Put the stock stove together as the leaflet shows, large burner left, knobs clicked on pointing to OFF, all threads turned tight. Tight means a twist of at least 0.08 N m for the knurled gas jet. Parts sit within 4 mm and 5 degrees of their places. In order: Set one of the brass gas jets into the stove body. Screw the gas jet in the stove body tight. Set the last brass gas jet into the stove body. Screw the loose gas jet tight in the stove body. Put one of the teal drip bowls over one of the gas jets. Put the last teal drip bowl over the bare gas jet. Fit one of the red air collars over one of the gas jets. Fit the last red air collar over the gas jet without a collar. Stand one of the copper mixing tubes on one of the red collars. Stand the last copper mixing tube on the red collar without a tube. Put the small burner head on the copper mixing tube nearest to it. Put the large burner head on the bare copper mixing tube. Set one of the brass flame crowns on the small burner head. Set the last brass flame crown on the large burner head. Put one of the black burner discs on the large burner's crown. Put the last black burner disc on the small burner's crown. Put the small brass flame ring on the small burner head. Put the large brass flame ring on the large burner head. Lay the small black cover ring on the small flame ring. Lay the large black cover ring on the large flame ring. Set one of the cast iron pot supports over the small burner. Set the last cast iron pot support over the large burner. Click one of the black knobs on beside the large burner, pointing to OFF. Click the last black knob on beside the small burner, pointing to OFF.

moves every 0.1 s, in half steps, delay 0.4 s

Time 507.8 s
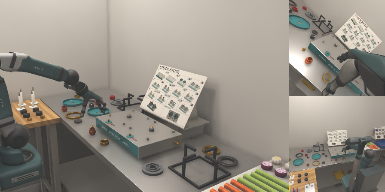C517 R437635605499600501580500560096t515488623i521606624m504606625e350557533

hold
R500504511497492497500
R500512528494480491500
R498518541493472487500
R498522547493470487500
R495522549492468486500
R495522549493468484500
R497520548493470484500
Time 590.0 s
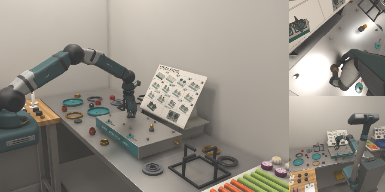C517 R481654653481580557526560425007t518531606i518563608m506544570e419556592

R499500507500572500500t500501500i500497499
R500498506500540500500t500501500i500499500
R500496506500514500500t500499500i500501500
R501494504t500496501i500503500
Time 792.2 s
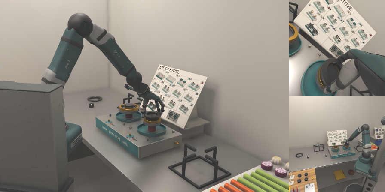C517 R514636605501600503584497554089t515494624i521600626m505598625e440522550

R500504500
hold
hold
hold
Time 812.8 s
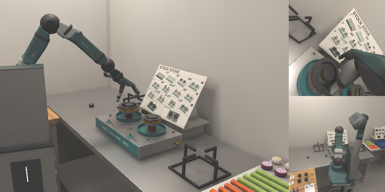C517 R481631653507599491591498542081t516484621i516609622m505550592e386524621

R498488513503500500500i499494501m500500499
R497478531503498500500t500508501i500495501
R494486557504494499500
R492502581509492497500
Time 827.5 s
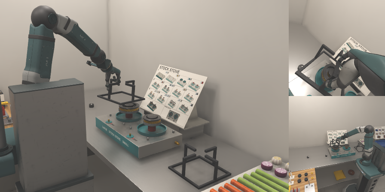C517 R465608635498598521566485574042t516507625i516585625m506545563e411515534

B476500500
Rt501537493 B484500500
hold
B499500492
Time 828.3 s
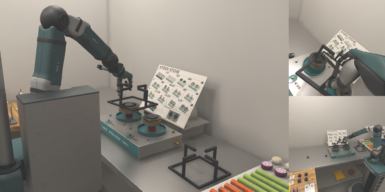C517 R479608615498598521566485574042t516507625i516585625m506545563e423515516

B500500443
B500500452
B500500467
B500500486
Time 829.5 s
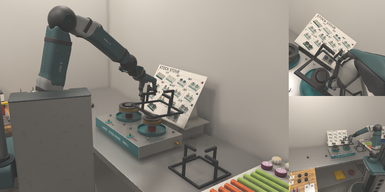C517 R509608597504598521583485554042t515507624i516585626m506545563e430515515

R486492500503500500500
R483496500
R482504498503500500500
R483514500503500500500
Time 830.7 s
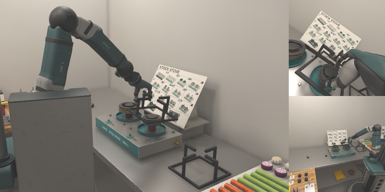C517 R503618598499598521583489555042t517507625i516585625m506545563e433516519

R500506497
R500500497
hold
hold
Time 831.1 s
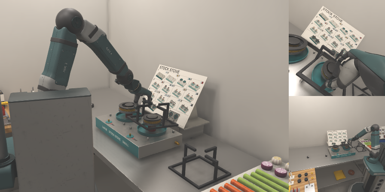C517 R503626598499598521583489555042t516507625i516585625m506545563e436518522

hold
hold
hold
R500492497
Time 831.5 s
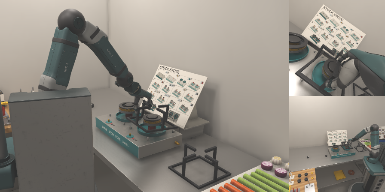C517 R503627598499598521583489555042t516507625i516585625m506545563e437518523

hold
hold
hold
hold
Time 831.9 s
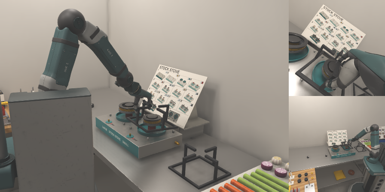C517 R503627598499598521583489555042t516507625i516585625m506545563e437518523

hold
hold
hold
hold
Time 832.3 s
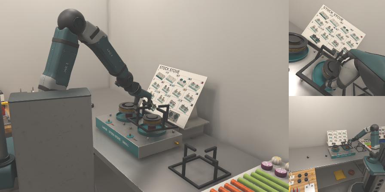C517 R503627597499598521583489555042t516507625i516585625m506545563e437518523

hold
hold
hold
R501494496501500496500
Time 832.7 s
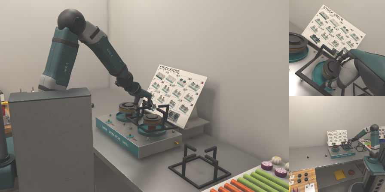C517 R503627597499598521583489555042t516507625i516585625m506545563e437518523

R501496496t500536493
R501498496501500496500
R501500496
R501502496501498496500
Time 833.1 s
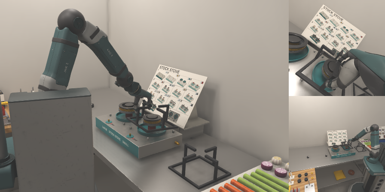C517 R503627597499598521583489555042t516507625i516585625m506545563e437518523

R501502496
R501504496501500496500t504536493
R501504496
R501506496
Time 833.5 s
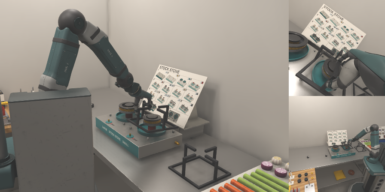C517 R503628597500598520583489555042t514508624i516585625m506545563e438518523

R500504497
R500504497
R499502499
R499502499
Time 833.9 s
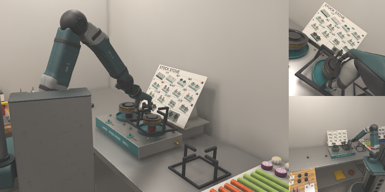C517 R503631597500598519582489556042t515507624i516585626m506545563e439519525

R497500497
R497500497501498496500
R497498497
R497496497
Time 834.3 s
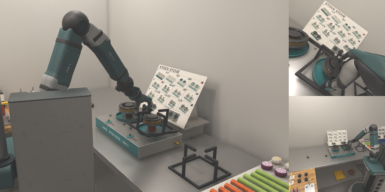C517 R503633597500598519582489556042t515507624i516585626m506545563e440519526

R497496497
R497494497
hold
hold
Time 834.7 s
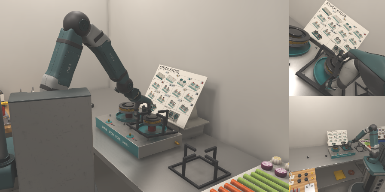C517 R503635597500598519582489557042t516508624i516585625m506545563e440520526

R496494496504500496500t502530495i502471495
R494496494506500494500t501526497i501475497
R493498493506500494500t501523498i501478498
R493498493507500493500t501520498i501480498
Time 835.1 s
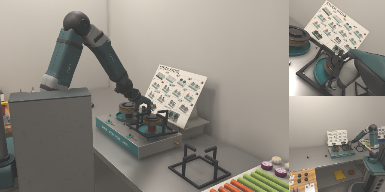C517 R502635597500598519582489557042t516508624i516585625m506545563e440520526

R494500494507500493500t501518498i501481498
R494498494506500492500t501517499i501482499
R496498496506500492500t501517499i501483499
R496498496509500492500t501516499i501484499
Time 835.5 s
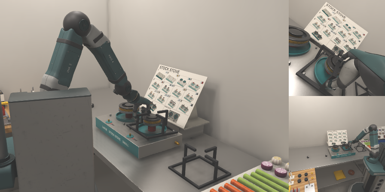C517 R502636596503597523581484556043t516508624i516586626m506545563e440520527

R496496496509500492500
R496496496506500492500t501516499i501485499
R496496496506500492500
R497502497506500494500t500512500i500489500
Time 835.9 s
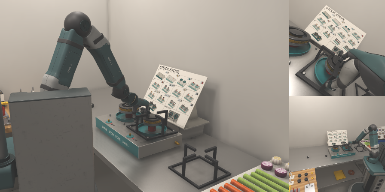C517 R501637596507596527580478555044t516506624i515586626m506545563e441520527

R499500496504500496500t500504500i500496500
R500496497t500499500i500501500
R500494497503500497500t500498500i500503500
Rt500496500i500505500
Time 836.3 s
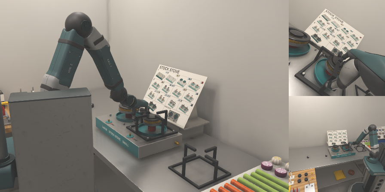C517 R501638596511595530579474555045t516506624i515586626m506545563e442521528

Rt500495500i500507500m500499505
Rt500497500m500500506
Ri500502500m500500506
Rm500500506
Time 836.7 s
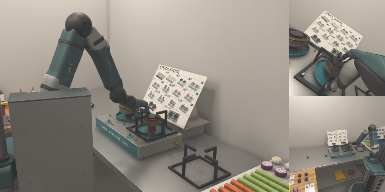C517 R501637595512594532579471554049t516502624i515589626m506545563e442521528

Rm500499505
hold
Rm500500502
R499500501
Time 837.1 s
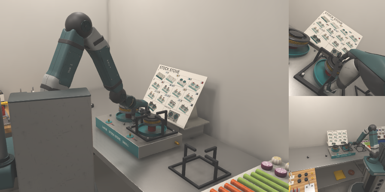C517 R501637595513594532579471554054t515499624i515594626m506544570e442521528

hold
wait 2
R500478500
R501456499t500498500i500502500
R507446487499500499500
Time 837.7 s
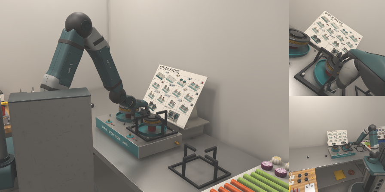C517 R501637596512594532579471554054t515499624i515594626m506544574e442521528

R517450475494502497500
R537470452490504493500
R554492430485506487500
R561510417483508486500
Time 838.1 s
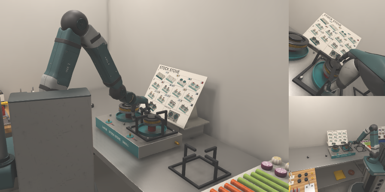C517 R501629594513594531579471554056t515498624i515595626m506544574e437518523

R564516414482508487500
R564520414480508489500
R564522414480508489500
R566522413480508489500
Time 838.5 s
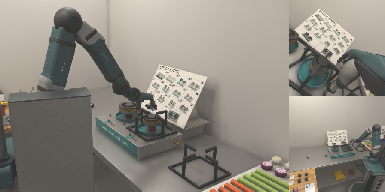C517 R511627581522595521579470554057t515497624i515596626m506544574e436517518

R566522413479508490500
R566524413479506493500
R566522413479506493500
R564524411479506493500
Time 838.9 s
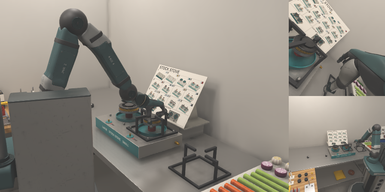C517 R525631563530595507579471554057t515497624i515596626m506544574e442518516

R563526413479506493500
R561532417480504494500
R556538425482504496500
R539540445487502496500
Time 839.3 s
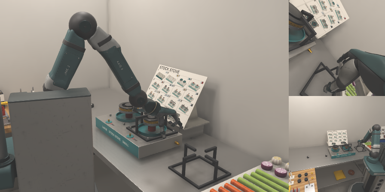C517 R539636545535593491580475554057t515497624i515596626m506544574e451521515

R521536468492500497500
R507522484496500499500
hold
R500500497
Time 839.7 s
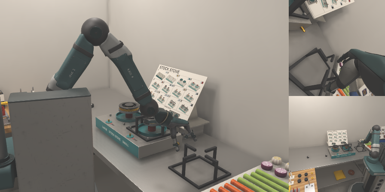C517 R550643530537590478581480555057t515497624i515596626m506544574e462526513

hold
R501502499
R501516501
R501530501
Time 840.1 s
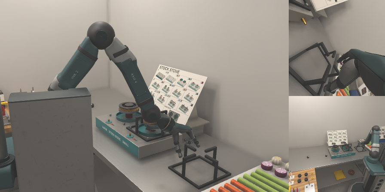C517 R551646528538590477581480555057t515497624i515596626m506544574e465528513

R501536501
R500536500t500506500i500496500
R499532499
R500526500
R500518500t499505500i500497500
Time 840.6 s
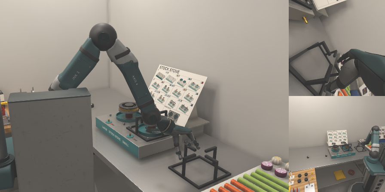C517 R552650528538590477581480555057t515497624i515596626m506544574e469531513

R500508500t499505500i500497500
Rt500505500i500497500
Rt500505500i500497500
Rt500501500i500501500
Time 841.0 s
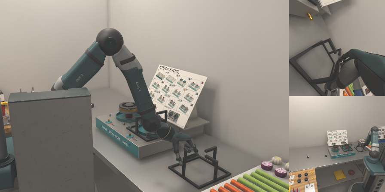C517 R552657528538590477581480555049t516503624i515592626m506544574e473535514

Rt501513500i501488500m500500499
Rt502526497i502475498m500500497
Rt503536494i503466495
Rm500500497
Rt502538492i502466494m500500497
Rm500500497
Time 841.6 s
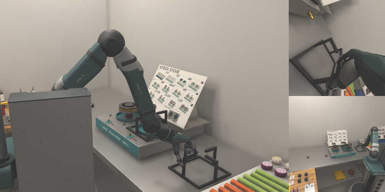C517 R552657528538590477581480555043t515508624i515587626m506544574e473535514

Rt503537492m500500497
Rm500500497
hold
Rm500500497
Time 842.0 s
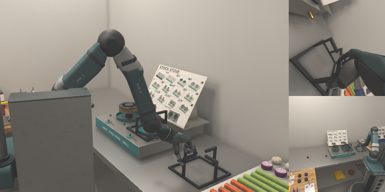C517 R552658527537590476581481555041t514509624i516586625m506544569e473535514

R499492504
R499484504
R500468503m500501498
R499452504
R499434504
R497414506503500494500
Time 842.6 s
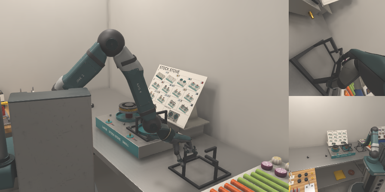C517 R552657527537590476581481555041t515509624i516585626m506544565e473534514

R496404507
R493400513504500496500t507538492
R489400520503498497500
R484402530503494497500
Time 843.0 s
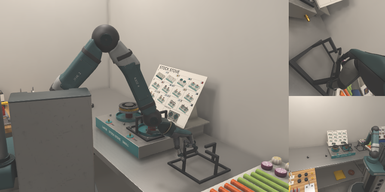C517 R552647527537590476581482556042t513508624i517585626m506545563e463527512

R476410541501492499500
R470418552503488500500
R466430565503486500500
R460442576503484500500
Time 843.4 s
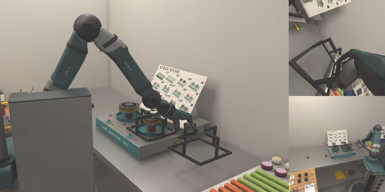C517 R550627530537590477580481557042t515508624i517585626m506545563e447519510

R453454583501480501500
R450462589501480501500
R448470593501478501500
R448474593501478501500
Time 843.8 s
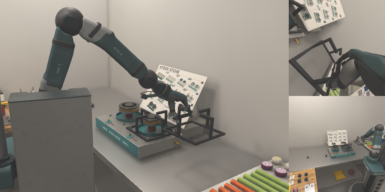C517 R544611541537591480575483564042t515508624i517585626m506545563e435515509

R451478584503480503500
R456480577503484503500
R463484565503486500500
R470486552504488499500
